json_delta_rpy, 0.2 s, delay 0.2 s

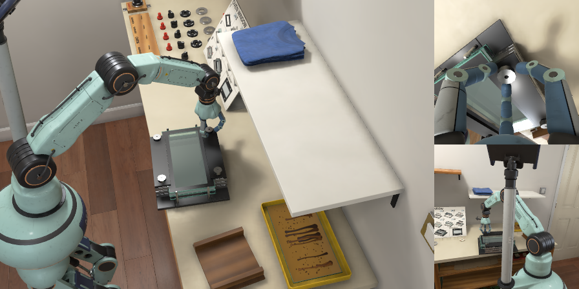R 565 208 94, 0 0 -100, 40 -92 0, 34, tips 0 -25 146, 22 12 146, -22 12 146. Base. Camera 318 -1151 1491, 14 67 -73, 97 -23 -3

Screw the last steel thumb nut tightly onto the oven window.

{"arm": {"rotation": {"roll": 0.0, "pitch": 0.0, "yaw": 23.8}, "grip": 0.26}}
